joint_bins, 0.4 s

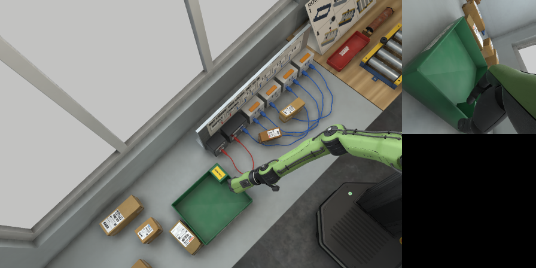R joints -3 39 62 -24 14, 420 -585 76, -1 -51 -86, 99 -14 7, 17, tips 15 24 124, 15 69 125, 7 44 74, -10 40 66. Torso joints 900. Base. Camera 577 -295 1621, -12 -34 -93, -73 67 -15

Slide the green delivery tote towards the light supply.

136 120 105 151 93 46 128 128 128 128 128 128 128 128 128 128 128 128 128 128 128 128
